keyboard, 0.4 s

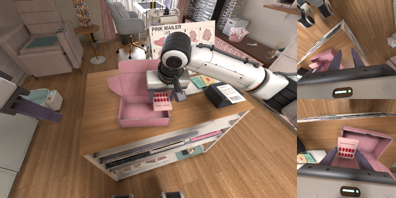R 56 372 337, -2 95 31, -100 0 -8, 74. L -273 271 181, 6 95 30, -98 0 21, 40. Base. Head -3 48. Camera 1181, 0 74 67, 100 0 0

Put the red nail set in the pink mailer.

R> a68 f34 s2 x3
